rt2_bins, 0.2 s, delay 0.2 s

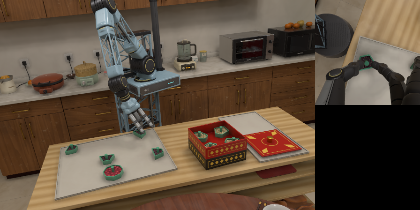R 417 -264 81, 12 29 -95, 99 -8 10, 20, tips 0 -23 176, 30 125 157, 0 21 178, -30 124 158. Base. Camera 1674 -870 782, -79 47 -39, 54 84 -9

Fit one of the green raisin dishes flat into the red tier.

0 128 127 118 128 128 128 222 128 128 128 128 128 128 128 128 128 128 128 128 128 128 128
